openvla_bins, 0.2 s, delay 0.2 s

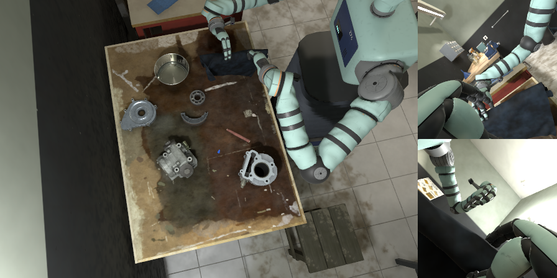R 70 -325 1094, 17 92 36, 13 34 -93, 43, tips 13 11 105, 18 65 105, 4 67 106. L 169 -259 992, -8 -2 100, 41 91 5, 61, tips 13 -3 105, 18 -76 106, 4 -76 106. Base. Camera 1145, 1 -26 -97

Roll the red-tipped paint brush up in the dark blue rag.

128 129 125 114 131 127 87 128 128 128 128 128 128 128 128 128 125 112 134 131 126 142 228 128 128 128 128 128 128 128 128 129 128 128 128
